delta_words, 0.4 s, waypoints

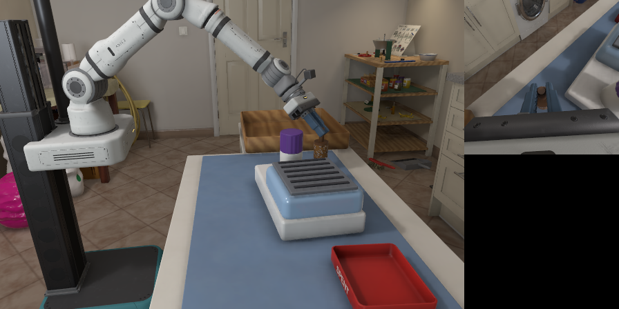R 250 319 975, 55 69 -46, -64 0 -77, 14. Base. Camera 444, -1 37 93, 100 4 0

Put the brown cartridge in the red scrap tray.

R right 2 up 93 near 26 tipaway 0 close 14
